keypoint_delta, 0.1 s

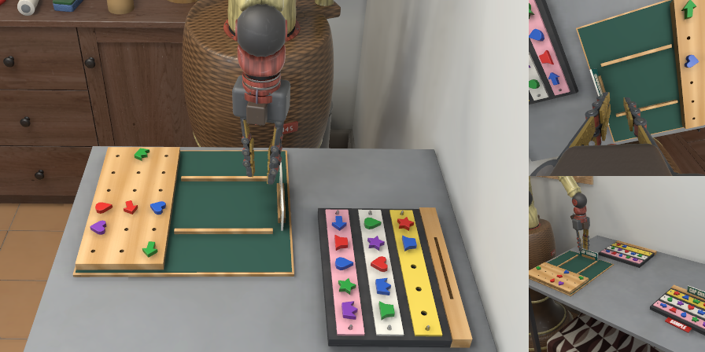R 0 775 960, 1 100 0, -98 1 20, 28. Base. Camera 871, 0 64 77, 100 -1 0

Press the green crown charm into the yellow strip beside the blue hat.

R449501525497500500498499504 B500500500
